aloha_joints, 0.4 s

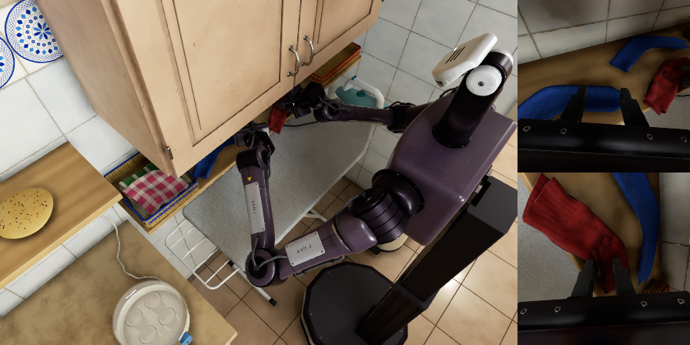R joints 34 19 -48 101 38 -92 -65, 612 -125 1174, 62 -20 -76, 73 -23 65, 24. L joints 35 43 -36 110 -40 -35 -109, 618 94 1229, 75 -43 -50, -50 -87 0, 44. Torso joints 944. Base. Camera -3 674 2140, 41 -42 -81, -73 -68 -2
[0.613, 0.753, -0.629, 1.928, -0.694, -0.610, -1.900, 0.40, 0.595, 0.334, -0.837, 1.757, 0.669, -1.610, -1.139, 0.22, 0.944, 0.000, 0.000, 0.000]

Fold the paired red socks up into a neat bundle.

[0.613, 0.753, -0.629, 1.928, -0.694, -0.610, -1.900, 0.40, 0.605, 0.355, -0.866, 1.789, 0.676, -1.637, -1.115, 0.22, 0.944, 0.000, 0.000, 0.000]
